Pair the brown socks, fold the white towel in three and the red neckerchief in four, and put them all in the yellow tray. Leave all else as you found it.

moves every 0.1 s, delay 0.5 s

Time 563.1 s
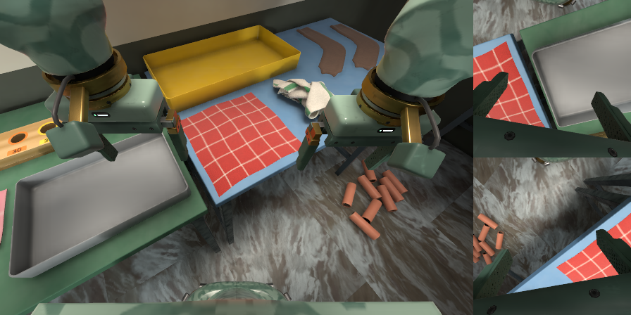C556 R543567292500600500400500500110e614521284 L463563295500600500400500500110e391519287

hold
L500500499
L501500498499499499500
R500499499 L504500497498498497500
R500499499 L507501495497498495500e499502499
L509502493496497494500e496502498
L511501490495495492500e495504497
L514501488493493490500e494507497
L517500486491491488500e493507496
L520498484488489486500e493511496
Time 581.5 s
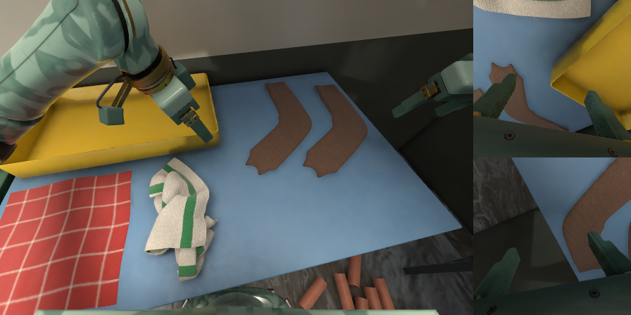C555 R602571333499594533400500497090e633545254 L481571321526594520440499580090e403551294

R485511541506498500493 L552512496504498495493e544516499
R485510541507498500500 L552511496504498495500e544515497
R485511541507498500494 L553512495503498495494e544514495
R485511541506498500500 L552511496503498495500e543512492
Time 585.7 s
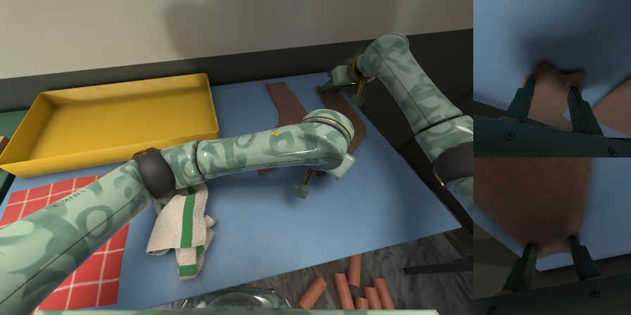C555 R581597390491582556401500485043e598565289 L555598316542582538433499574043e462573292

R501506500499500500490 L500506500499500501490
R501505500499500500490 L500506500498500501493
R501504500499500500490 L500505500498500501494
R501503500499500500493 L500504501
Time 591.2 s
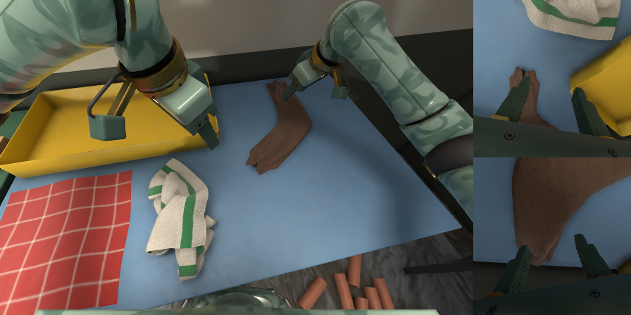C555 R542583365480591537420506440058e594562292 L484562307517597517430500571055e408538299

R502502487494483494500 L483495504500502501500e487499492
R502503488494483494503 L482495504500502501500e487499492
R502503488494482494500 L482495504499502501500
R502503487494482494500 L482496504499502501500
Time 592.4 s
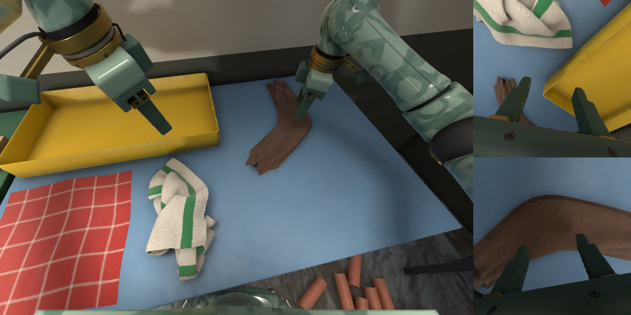C555 R544586352487599503476500403061e592556296 L465557311516598513436500577055e392536290

L500499499
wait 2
R500502500
R501514503
R502526505
R502528503
R501521501500500500486
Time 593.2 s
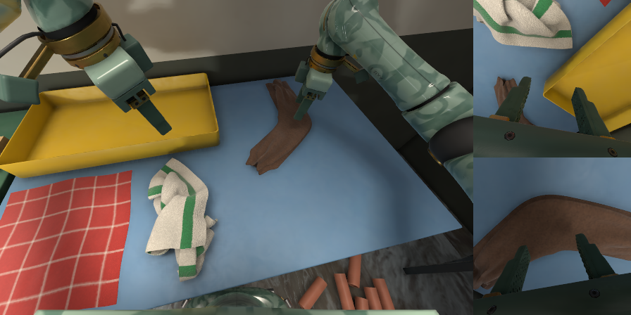C555 R544586352487599503475500403061e592556296 L465556311516598513436500577055e392536290

R500511500
R500504499501500500490
R500503499500500500490
R500503499500500500490
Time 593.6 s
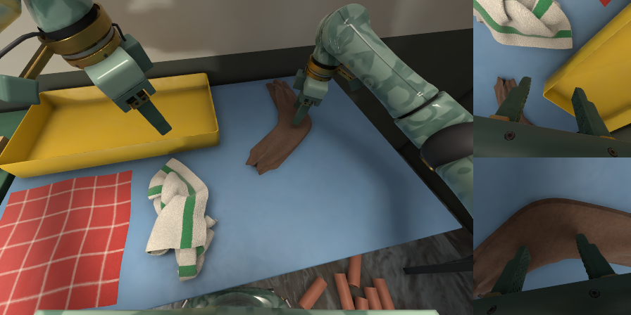C555 R544594353487599503475500403061e591559295 L465557311516598513436500577055e392536290

R500504499500500500490
R500504499500500500490
R501505499500500500490
R501505500500500500490
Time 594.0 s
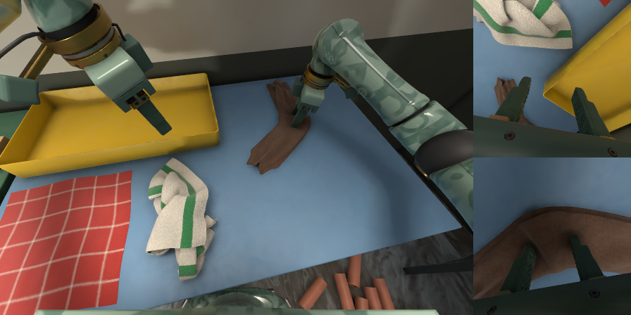C555 R544598354487599504475500403037e591562294 L465557311516598514436500577055e392536290

R500504499499500500491
R500504499499500500491 L501500500
R500503499500500500495
R501502499
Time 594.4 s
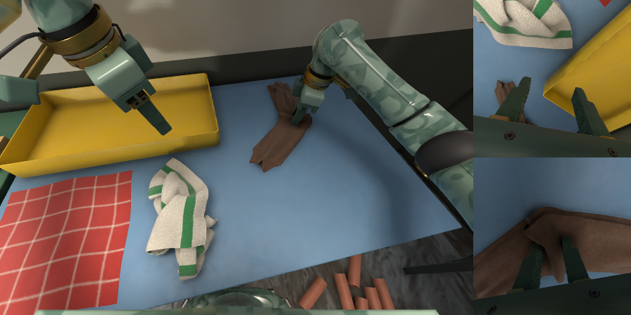C555 R544598354487599504475500403018e591563294 L465557311516598514436500577055e392536290

hold
hold
hold
R496479501 L497500499499505501500
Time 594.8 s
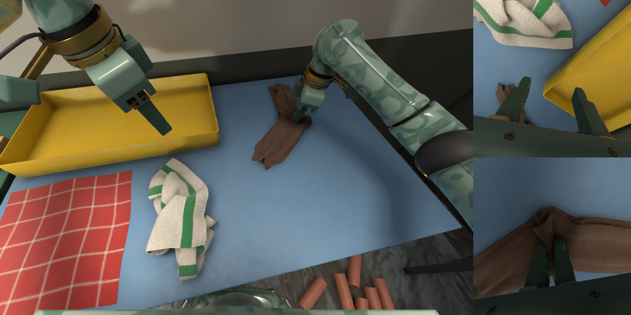C555 R544598354486599504475500403008e591563294 L465557311516598513436500577055e392536290

R492456503 L495502499499510501500e495498496
R489441504 L493502498499512502500
R489441502 L493502497499512502500
R489442503e488459512 L494502498499512502500
R488443504e483459511 L494502498499513502500e495499496
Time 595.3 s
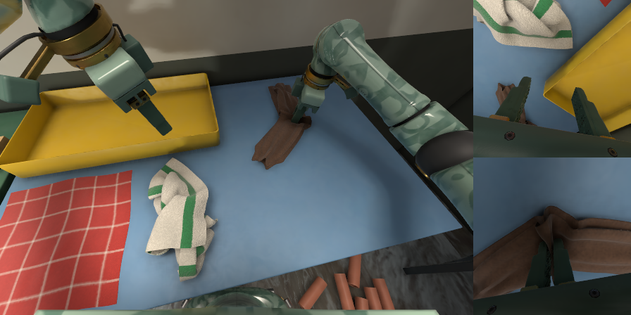C555 R544597353486599504475500403006e591563294 L465557311516598513436500577055e393536290

R483444506500500499500e477457510 L493502498499513502500e494497495
R479447507501500500500 L492502498499514502500e493497495
R473453510505501502500 L492503499499514502500e495497496
R471460510508501505500 L493503499500512502500
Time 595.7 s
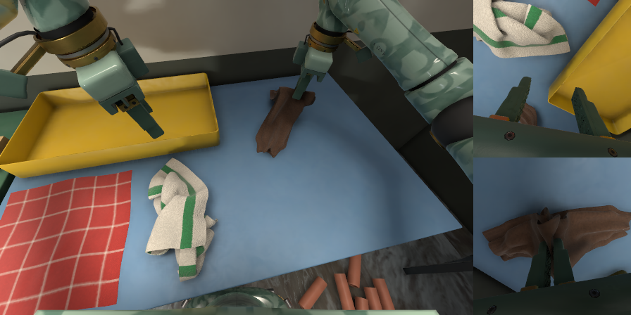C555 R540574355486599504475500403006e589548299 L462558310515598509450500587055e391536289

R480476506507501504500 L496501499500507501500
R492491502
hold
hold
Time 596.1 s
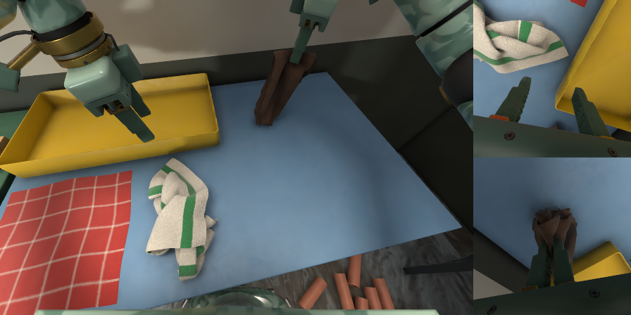C555 R532552358486599504475501403006e580531303 L459559310514599504469500595055e389536287

hold
hold
L500500499
hold
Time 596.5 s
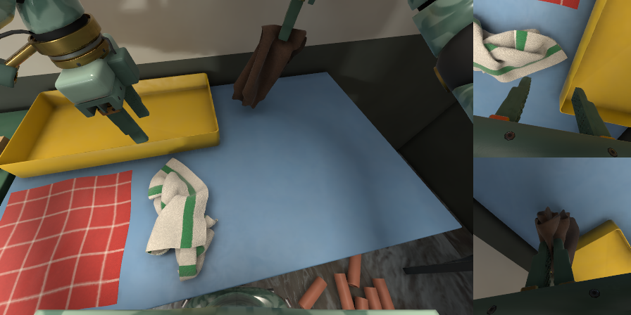C555 R525543360482598512474507404006e573525304 L458560310513599503477500597055e388535286

hold
hold
hold
hold
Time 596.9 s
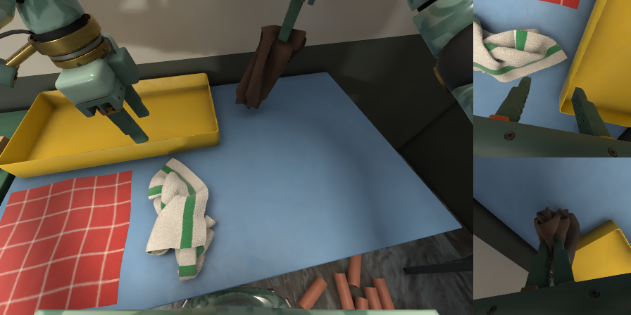C555 R525543360482598512474507404006e573525304 L458559310513599503477500597055e388535286

hold
hold
hold
hold
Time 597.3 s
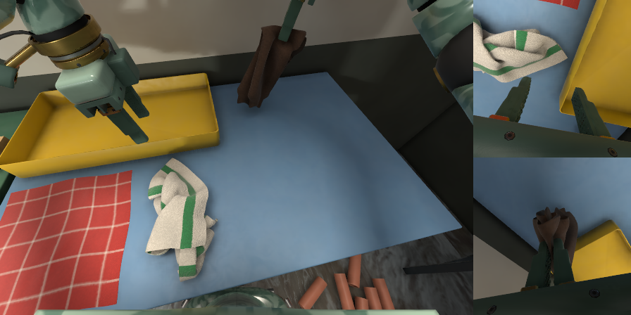C555 R525544360482598512474507404006e573525304 L458560309513599503477500597055e388535286

hold
hold
hold
hold
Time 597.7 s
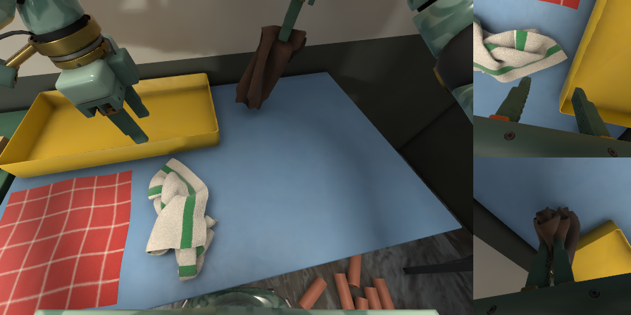C555 R525544360482598512474507404006e573525304 L458560310513599503477500597055e388535286

hold
hold
hold
hold
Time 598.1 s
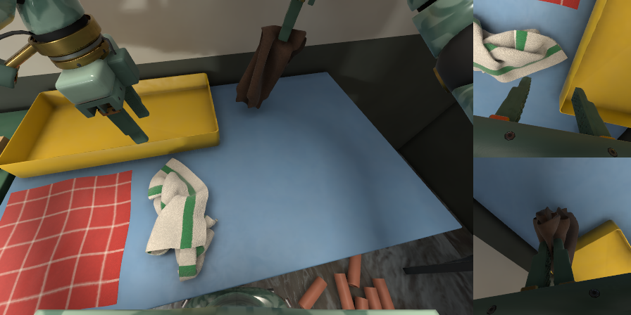C555 R525544360482598512474507404006e573525304 L458560310513599503477500597055e388535286

hold
hold
hold
hold
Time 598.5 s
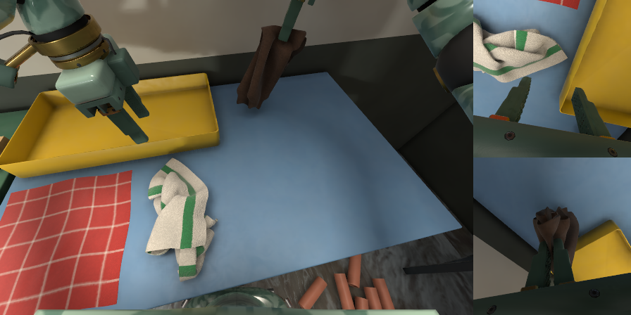C555 R525544360482598512474507404006e573525304 L458560310513599503477500597055e388535286

R483489505507500504500 L497500499500505501500
R465479512514501508500 L494502499500510502500e497498497
R452477516518502510500 L491503499500513502500e496497496
R450480517518502510500 L492502499500513502500e495498496
R448484518519502511500 L493502499500513502500e497496497
R448486517518502511500 L494502500500511502500e495496496
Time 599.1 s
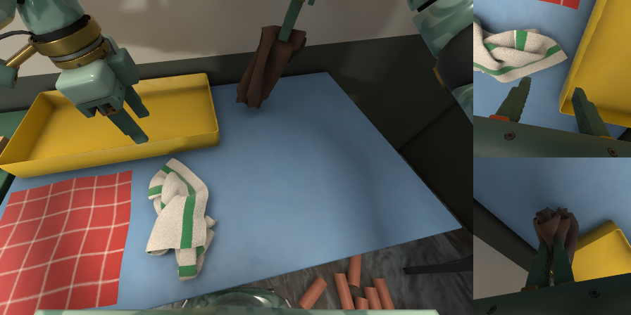C555 R525543360482598513474508404006e573525304 L457560309513599503477500597055e388535286

R449491513516501509500 L495502499500508501500e497498497
R451497510513500507500 L496501499
R452504508510500506500 L498500499500502500500
R452508506508499506500
